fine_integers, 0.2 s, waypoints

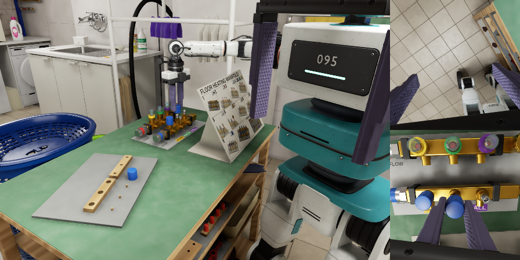R 161 -657 925, -1 0 -100, -96 -26 1, 31. L 474 183 1207, 0 0 -100, 0 -100 0, 128. Base. Camera 737 354 1328, -51 -76 -41, -83 55 1
16101,-65708,92529,24927,-19043,-94,3080,47387,18268,120695,31416,9,14,12800,0,0,0

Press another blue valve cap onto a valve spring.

16194,-65758,92513,24971,-19059,-74,2594,47377,18260,120722,31416,4,17,12800,2,7,2
